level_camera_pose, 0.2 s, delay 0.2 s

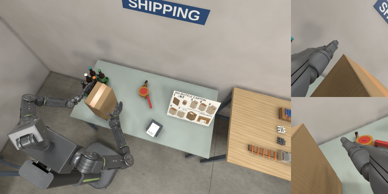R -282 1380 512, -64 54 55, 72 15 68, 25, tips 47 87 62, 22 121 81, 3 129 86, -15 122 82, -34 103 72. L -464 1329 628, 100 8 2, 1 16 -99, 26, tips 47 -87 62, 22 -121 81, 4 -129 85, -14 -120 84, -33 -101 74. Base. Camera 2370, 0 91 40, 100 0 0
R429845378436554555572515568025t500500500i500500500m500500500r500500500l500500500 L384832407600508502501516401026t500500500i500500500m500500500r500500500l500500500 B500500500

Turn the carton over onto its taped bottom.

R414852375430514570570500571025t499500500i500499501r499499499 L378849393600498493493508401025i500499499r500498496l500498497
